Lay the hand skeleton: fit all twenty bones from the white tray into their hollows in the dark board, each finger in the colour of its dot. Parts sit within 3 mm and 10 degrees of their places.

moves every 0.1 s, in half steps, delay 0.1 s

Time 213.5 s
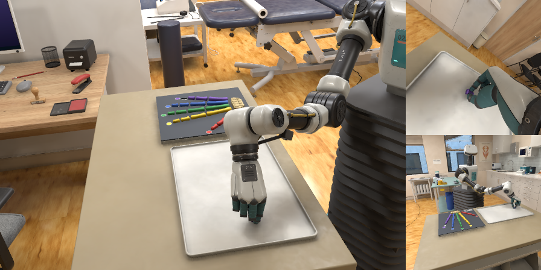C531 R525660412499600500506500400000t515536624i516555626m506544571r490540563l479539556e582628483

R497462508m500500497r500500497l500500498
R488452520500500498500t502512496m500500497l500500498
R474452544501502496500m500500497r500501497l500501498
R460458570501502494500
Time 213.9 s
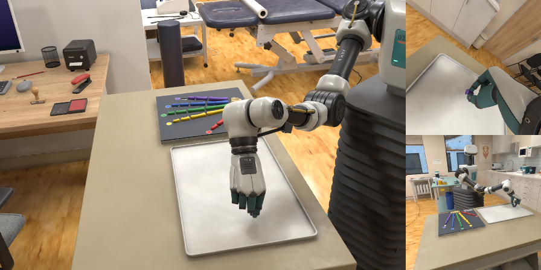C531 R524654414500600500506500400000t515536624i516555626m507544567r490540559l479540554e581627483

R449470597503504494500m500500497l500501498
R445484612503504494500m500501498r499501498
R443492624503506494500
R447494625501506492500
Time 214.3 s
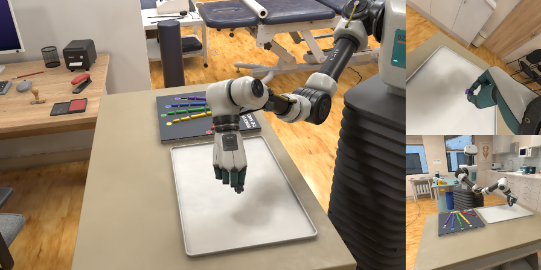C531 R515649430503600501504501400000t515536624i516555626m507544564r490541557l479541552e572629492

R451494626501506494500m500500499r500502499l500501500
R452496628501506494500
R454494628501508496500
R458494631501508496500
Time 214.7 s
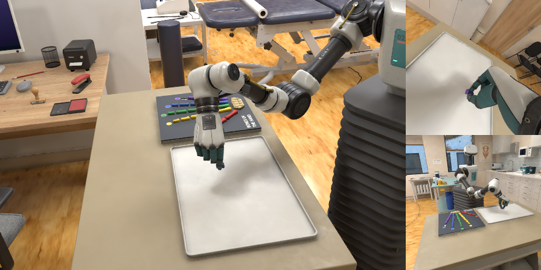C531 R504648454507600502500502400000t515536624i516555626m507545563r490543556l478542551e562633511

R462496631501508496500
R464496632501506496500
R464496632500508498500
R466494632500508498500
